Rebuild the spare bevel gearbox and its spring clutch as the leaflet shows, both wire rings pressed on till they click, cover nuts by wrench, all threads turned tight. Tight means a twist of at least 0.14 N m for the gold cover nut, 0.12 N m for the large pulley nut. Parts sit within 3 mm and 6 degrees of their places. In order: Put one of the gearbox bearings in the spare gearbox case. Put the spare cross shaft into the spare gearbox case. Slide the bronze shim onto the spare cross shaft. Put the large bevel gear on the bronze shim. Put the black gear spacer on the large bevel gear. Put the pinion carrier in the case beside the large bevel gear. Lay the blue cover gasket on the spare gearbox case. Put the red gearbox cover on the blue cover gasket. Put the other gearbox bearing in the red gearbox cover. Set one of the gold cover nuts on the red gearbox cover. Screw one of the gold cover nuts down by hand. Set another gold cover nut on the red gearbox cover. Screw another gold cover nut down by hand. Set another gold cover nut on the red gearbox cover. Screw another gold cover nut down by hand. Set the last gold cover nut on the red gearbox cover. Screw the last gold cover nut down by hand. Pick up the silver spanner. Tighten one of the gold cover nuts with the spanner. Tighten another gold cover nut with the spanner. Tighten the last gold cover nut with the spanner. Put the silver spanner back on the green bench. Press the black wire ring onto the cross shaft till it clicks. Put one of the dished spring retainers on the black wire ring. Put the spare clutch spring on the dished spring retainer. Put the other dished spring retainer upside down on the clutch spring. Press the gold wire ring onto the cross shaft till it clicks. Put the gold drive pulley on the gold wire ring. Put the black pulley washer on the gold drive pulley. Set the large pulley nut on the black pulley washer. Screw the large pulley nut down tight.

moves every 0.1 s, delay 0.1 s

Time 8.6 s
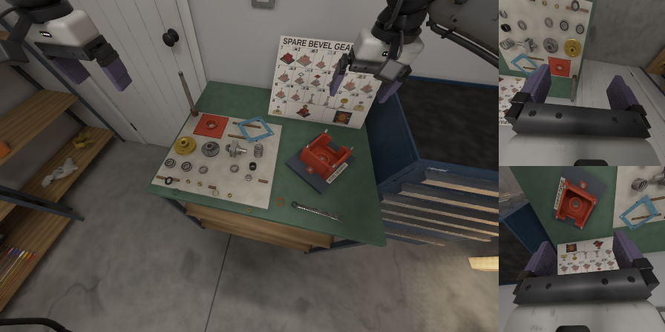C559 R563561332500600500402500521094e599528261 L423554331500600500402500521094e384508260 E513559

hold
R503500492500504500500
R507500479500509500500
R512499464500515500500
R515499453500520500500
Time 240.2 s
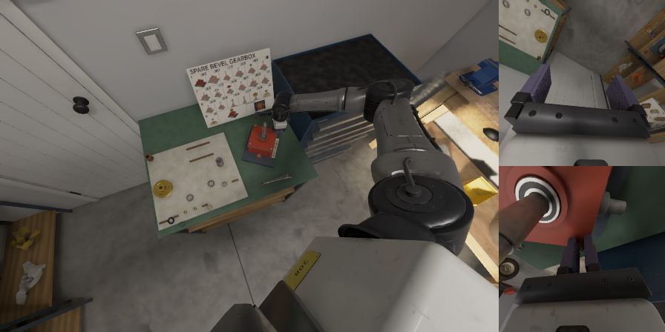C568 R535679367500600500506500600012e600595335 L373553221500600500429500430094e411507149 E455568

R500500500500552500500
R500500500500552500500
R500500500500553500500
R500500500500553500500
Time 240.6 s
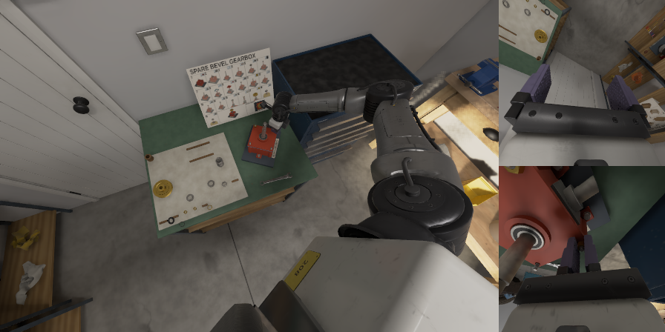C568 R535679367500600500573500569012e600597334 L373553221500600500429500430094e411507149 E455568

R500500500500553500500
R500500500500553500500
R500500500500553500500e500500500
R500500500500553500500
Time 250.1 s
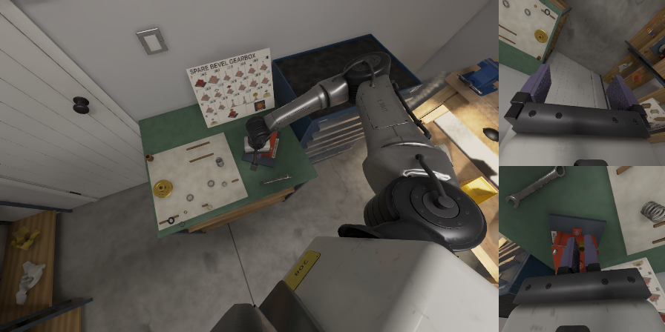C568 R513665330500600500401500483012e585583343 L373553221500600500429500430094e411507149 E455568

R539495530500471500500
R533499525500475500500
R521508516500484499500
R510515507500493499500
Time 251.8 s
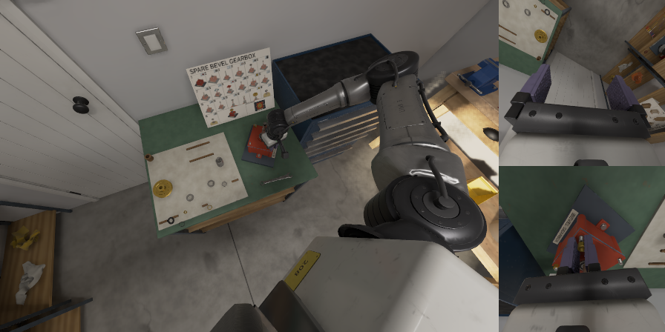C568 R528675341501600500414501449012e594582340 L373553221500600500429500430094e412507149 E455568

hold
hold
hold
R500505500
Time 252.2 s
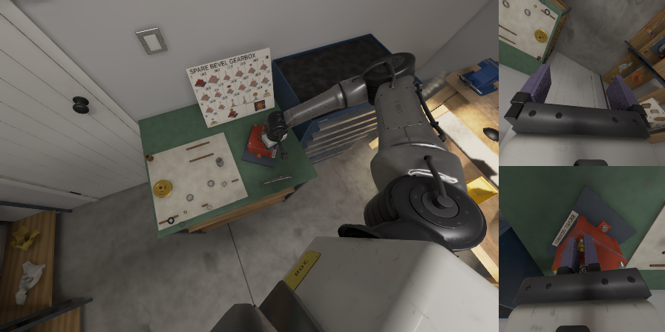C568 R528677341501600500414501449012e594583340 L373553221500600500429500430094e412507149 E455568

R500508500499504500500
R500507500500522500500
R499503499500543500500e501504499
R499503499500554500500
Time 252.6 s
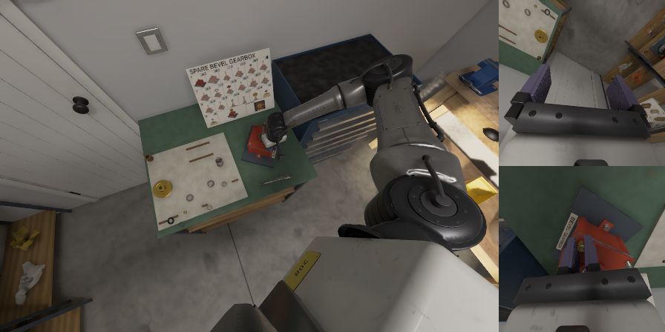C568 R528678341501600500403501477012e594584340 L373553221500600500429500430094e411507149 E455568

R499503499500556500500
R499503499500556500500e501504499
R499503499500556500500
R499503499500556500500
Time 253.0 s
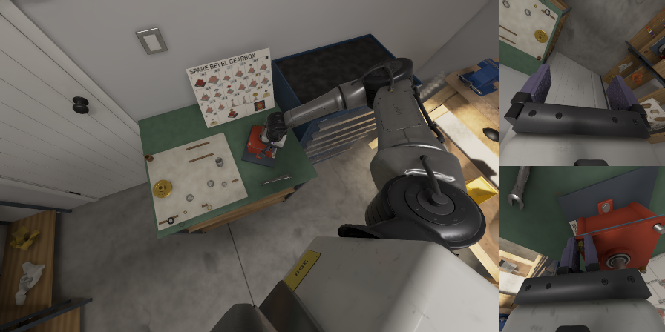C568 R528678341501600500416501554012e595586339 L373553221500600500429500430094e411507149 E455568

R499503499501557500500
R499503499501556500500
R499503499500556500500e501503499
R499503499500557500500
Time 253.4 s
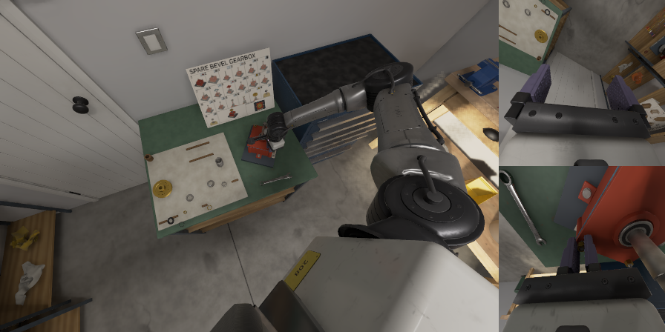C568 R528678341501600500480500598012e596588338 L373553221500600500429500430094e411507149 E455568

R499502500500553500510
R499502500500534501508
R499502500500514500500
R499502500500503500500
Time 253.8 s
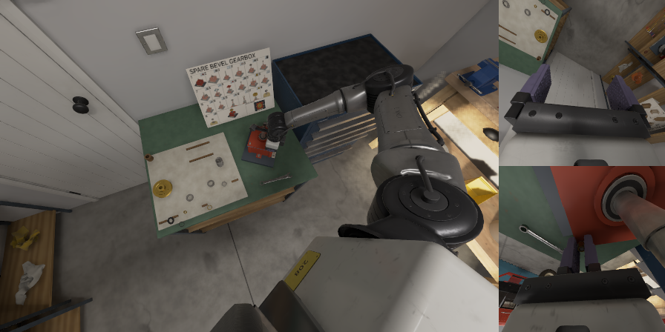C568 R528678341500600500530500595016e597589338 L373553221500600500429500430094e411507149 E455568

hold
hold
hold
R500500500
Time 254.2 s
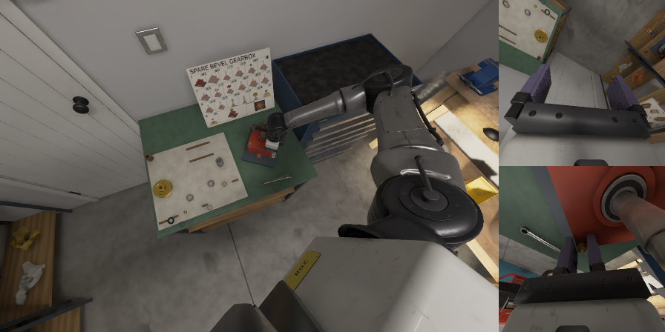C568 R528679341500600500530500595020e596589338 L373553221500600500429500430094e412507149 E455568

R500500500500496500500
R501500500500478500500
R500500500500459500500e498495502
R500500500500448500500
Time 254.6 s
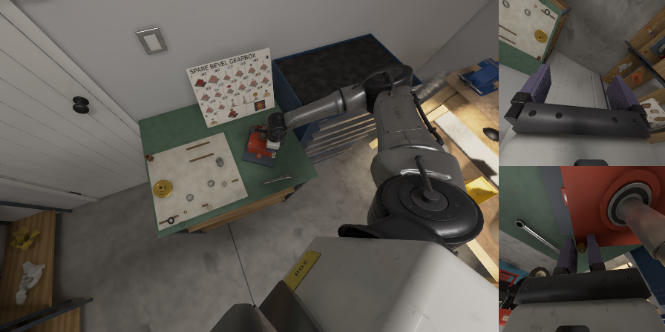C568 R528679341500600500501500600020e596588338 L373553221500600500429500430094e412507149 E455568

R500500501500446500500
R500500500500446500500
R500500500500445500500e498495502
R499500500500445500500
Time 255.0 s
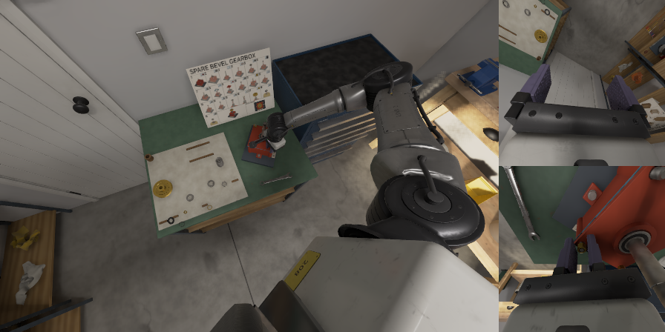C568 R528679341500600500430500571020e595587339 L373553221500600500429500430094e412507149 E455568

R500500500500446500500
R500500500499446500500
R500500500499446500500e496493503
R500500500500446500500
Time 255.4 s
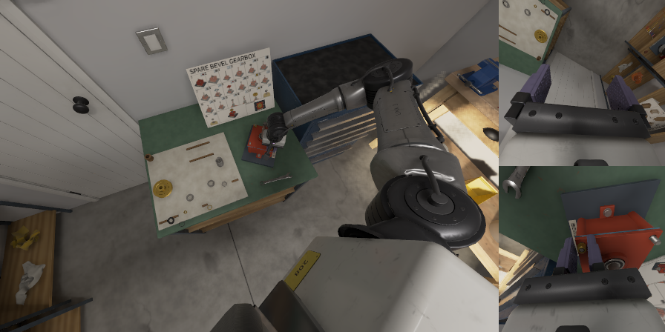C568 R528679341500600500400500501020e594585340 L373553221500600500429500430094e412507149 E455568

R500500500500445500500
R501501499500445500500
R500500500500446500500
R499499500500446500500e496495502
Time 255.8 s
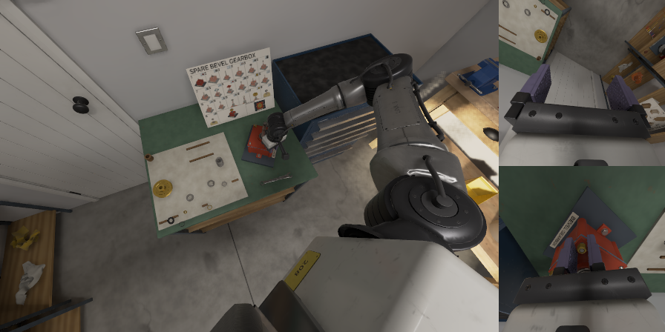C568 R528679341500600500428500430020e593583340 L373553221500600500429500430094e412507149 E455568

R500500500500449500500
R500500501500468500500
R501500500500487500500
R500500500
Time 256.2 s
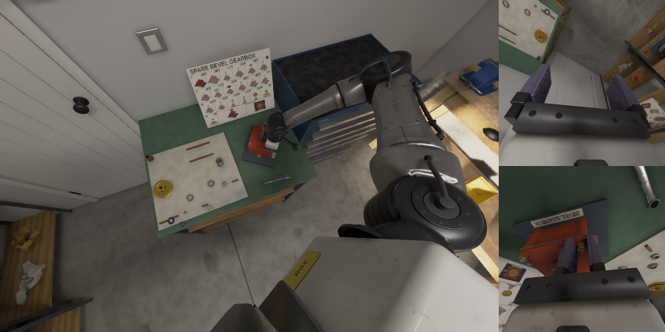C568 R528679341500600500470500405020e592582341 L373553221500600500429500430094e412507149 E455568

R500500500500500500488
hold
hold
hold
hold
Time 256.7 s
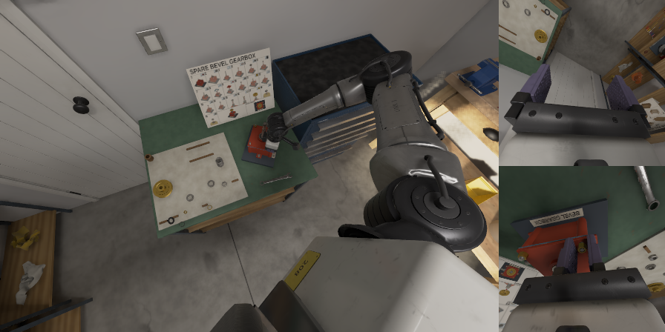C568 R528679341500600500470500405013e592582341 L373553221500600500429500430094e411507149 E455568

hold
hold
hold
R500500500500522500500
R500500500500544500500e501503499
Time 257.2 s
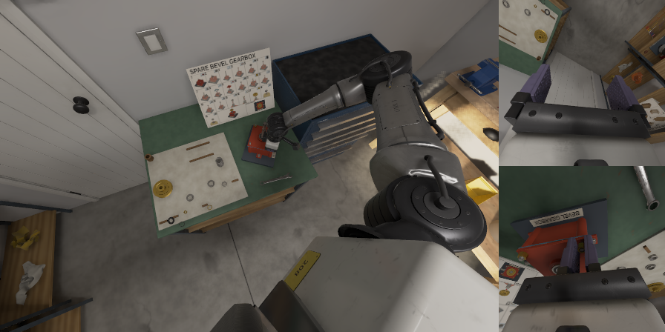C568 R528679341500600500460500409012e592583341 L373553221500600500429500430094e411507149 E455568

R500500500500554500500
R500500500500554500500
R500500500500554500500
R500500500500554500500e501503499
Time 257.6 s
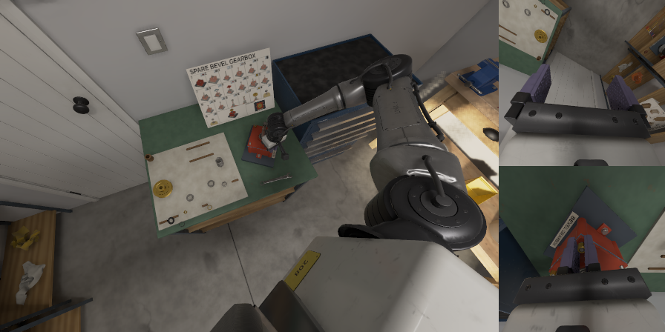C568 R528679341500600500407500463012e594585340 L373553221500600500429500430094e411507149 E455568

R500500500500555500500
R500500500500554500500
R500500500500554500500
R500500500500555500500
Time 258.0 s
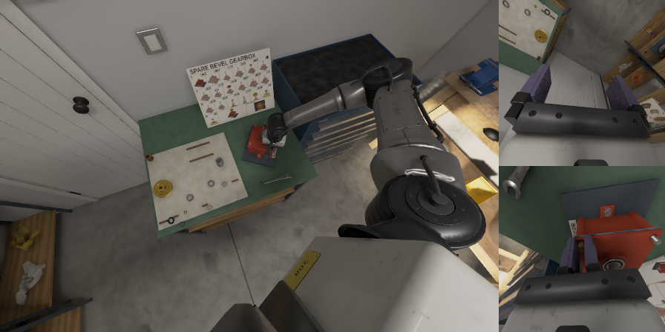C568 R528679341500600500408500540012e595586339 L373553221500600500429500430094e411507149 E455568

R500500500500555500500e502502499
R500500500500554500500
R500500500500554500500
R499500500500554500500
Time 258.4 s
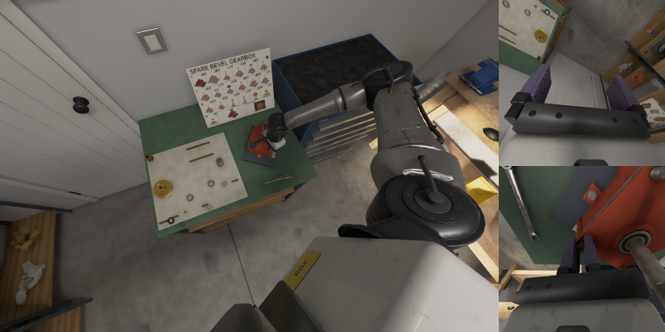C568 R528679341500600500464500593012e596588339 L373553221500600500429500430094e412507149 E455568

R499500500500554500500
R499500500500551500510e501502499
R500500500500533500508
hold
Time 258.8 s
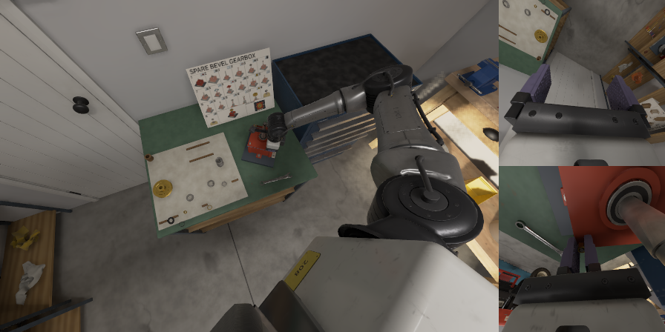C568 R528679341500600500529500596012e596589338 L373553221500600500429500430094e411507149 E455568

hold
hold
hold
R500500500500496500500
R500500500500478500500
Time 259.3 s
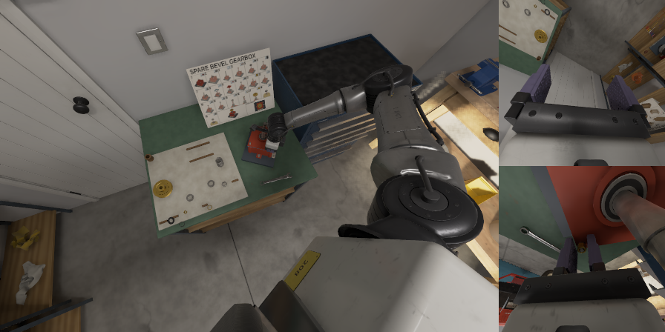C568 R528679341500600500530500595020e596589338 L373553221500600500429500430094e411507149 E455568

R500500500500459500500
R500500500500448500500
R500500500500446500500e495495503
R500500500500446500500
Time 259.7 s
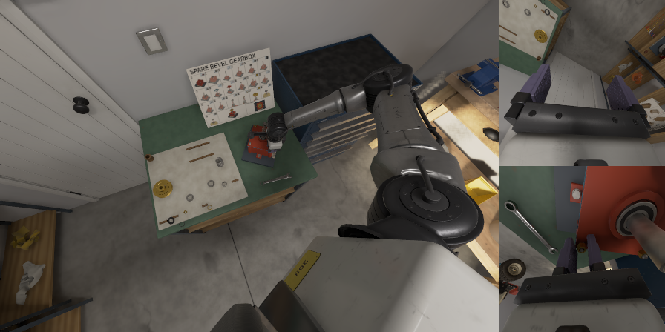C568 R528679341500600500472500596020e596588339 L373553221500600500429500430094e411507149 E455568

R499499500500446500500
R500500500500446500500
R500500500500446500500
R500500500500445500500e496496502
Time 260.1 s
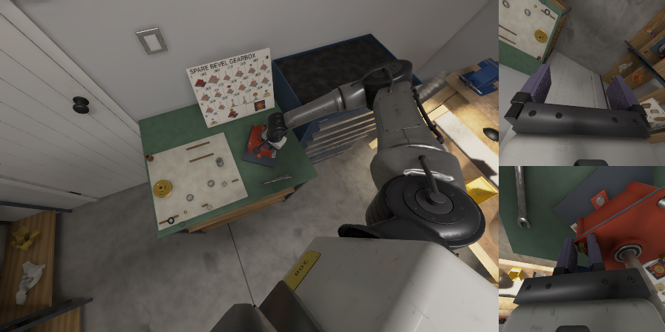C568 R528679341500600500413500549020e595586339 L373553221500600500429500430094e412507149 E455568

R500500500500445500500
R500500500500446500500
R500500500500446500500
R500500500500445500500e494494503
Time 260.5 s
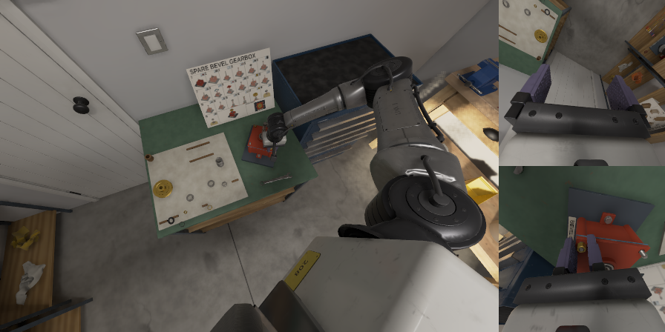C568 R528679341500600500404500472020e594585340 L373553221500600500429500430094e412507149 E455568

R499500500500446500500
R500500500500446500500
R501500500500449499500
R501500500500467499500
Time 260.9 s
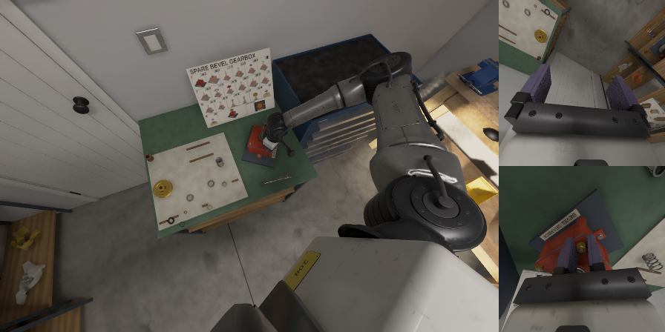C568 R528679341500600500451500413020e592582341 L373553221500600500429500430094e412507149 E455568

hold
R500500500
R500500500500500500487
hold
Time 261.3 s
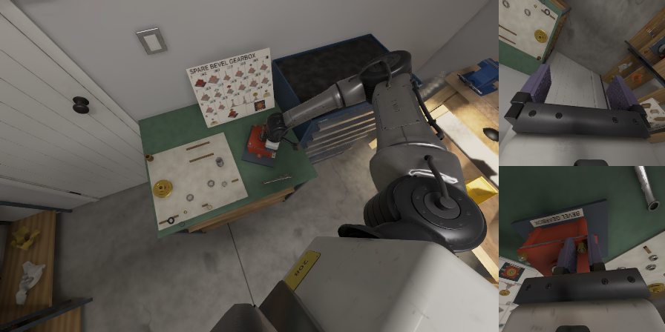C568 R528679341501600500470500405020e592582341 L373553221500600500429500430094e412507149 E455568

hold
hold
hold
hold
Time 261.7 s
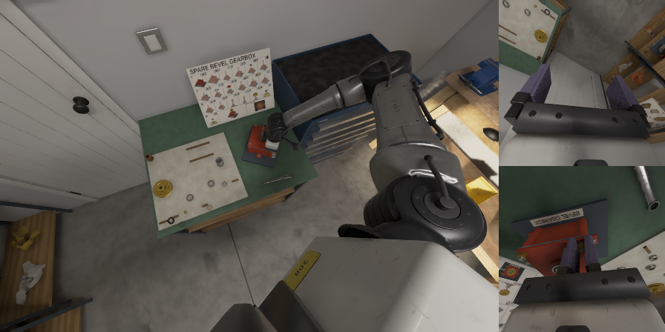C568 R528679341500600500470500405012e592582341 L373553221500600500429500430094e412507149 E455568

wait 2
R500500500500522500500
R500500500500544500500
R500500500500554500500e503502499
R500500500500554500500
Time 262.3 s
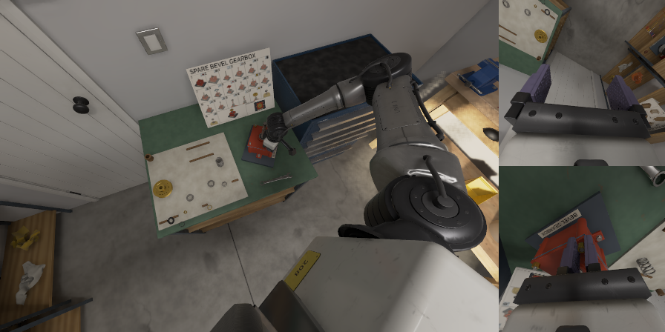C568 R528679341501600500428500430012e593583341 L373553221500600500429500430094e412507149 E455568

R500500500500555500500
R500500500500554500500
R500500500500554500500
R500500500500554500500e502502499
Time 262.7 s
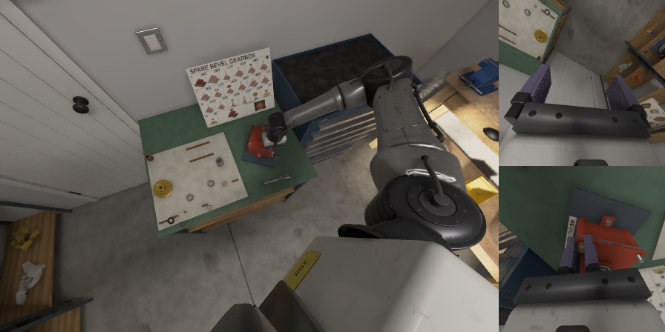C568 R528679341500600500400500502012e594585340 L373553221500600500429500430094e412507149 E455568

R500500500501555500500
R500500500501554500500
R500499500500554500500
R500499500500555500500
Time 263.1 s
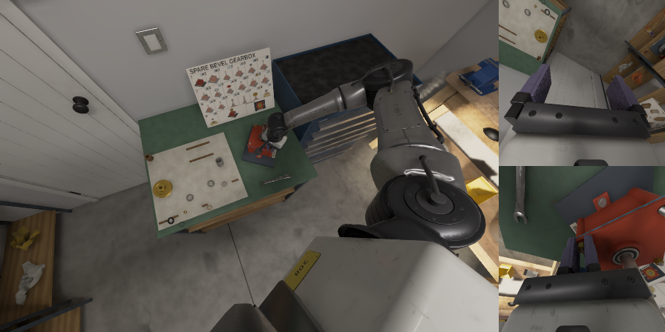C568 R528679341500600500430500572012e595587339 L373553221500600500429500430094e412507149 E455568

R499499500500555500500e501502499
R499499500500555500500
R499499500500554500500
R500499500500550500510
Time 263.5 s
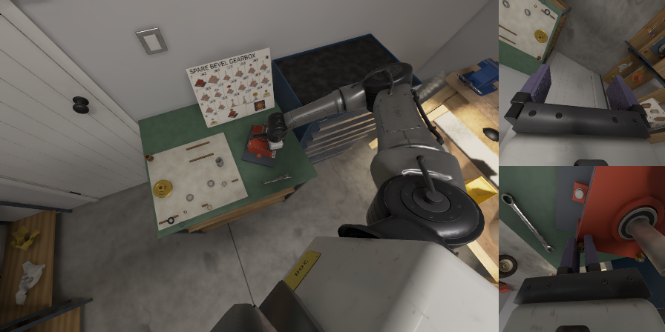C568 R528679341500600500502500600012e596589338 L373553221500600500429500430094e411507149 E455568

R500499500500532500508
R499499500500513500500
hold
hold
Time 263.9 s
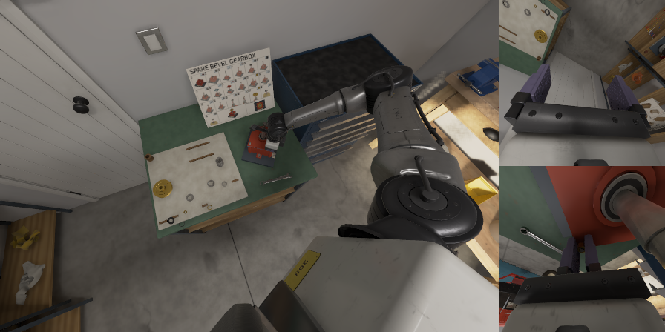C568 R528679341500600500531500595022e597589338 L373553221500600500429500430094e412507149 E455568

hold
R501500500500496500500
R501500500500478500500
R500500500500458500500e496494503
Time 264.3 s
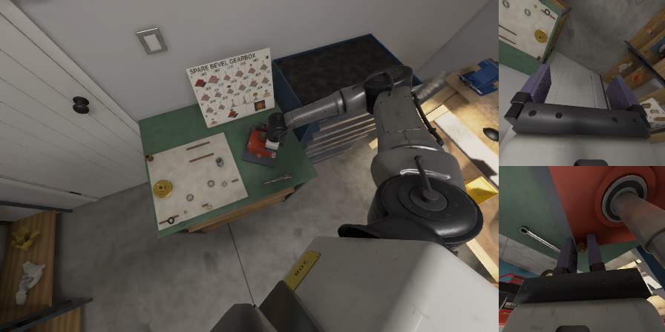C568 R528679341500600500519500598020e597589338 L373553221500600500429500430094e412507149 E455568

R500500500500448500500
R500500501500445500500
R501501500500445500500
R500500500500446500500
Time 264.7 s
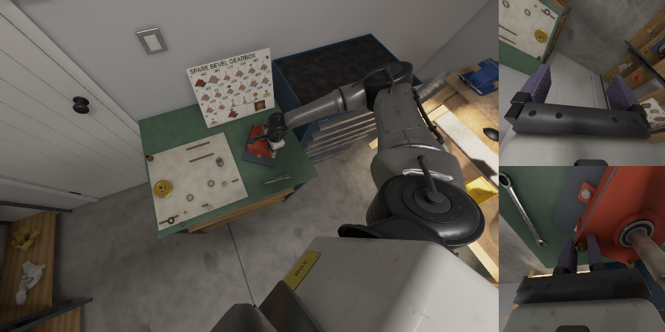C568 R528679341500600500445500584020e596587339 L373553221500600500429500430094e412507149 E455568

R499500500500446500500
R500500500500445500500e495494503
R500500500500445500500
R500500500500446500500
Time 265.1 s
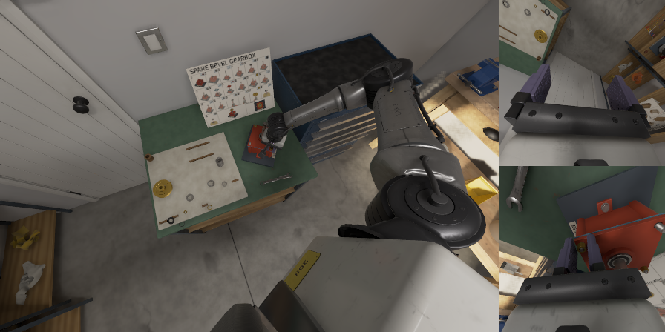C568 R528679341500600500402500520020e594585340 L373553221500600500429500430094e412507149 E455568

R500500499500446499500
R500500500500446499500
R500500500500446500500
R500500500499446500500e497494502
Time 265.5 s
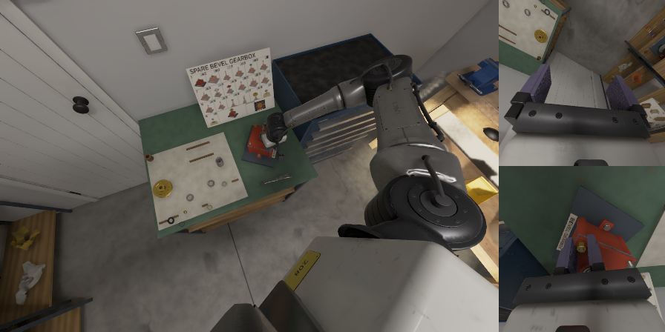C568 R528679341500600500416500446020e593584340 L373553221500600500429500430094e412507149 E455568

R500500500500445500500
R499499501500449500500
R500500500500467500500
hold
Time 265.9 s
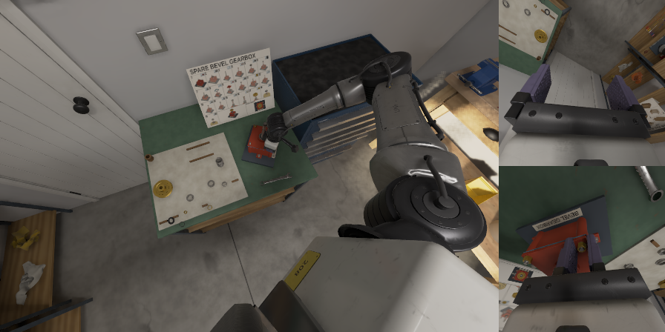C568 R528679341500600500468500405020e592583341 L373553221500600500429500430094e412507149 E455568

hold
R500500500500500500487
hold
hold
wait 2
